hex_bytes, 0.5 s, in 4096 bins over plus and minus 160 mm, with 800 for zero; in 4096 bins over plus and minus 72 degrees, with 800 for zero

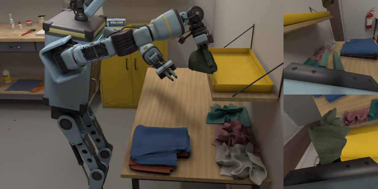R 273 463 1209, 32 88 -35, 25 27 93, 11. L 154 680 1564, 38 14 -91, -83 49 -27, 15. Base. Camera 1717, -2 45 89, 100 4 0

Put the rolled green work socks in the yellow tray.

76078F85D81B7EF7AFF1F800800800800800800DD7800800800
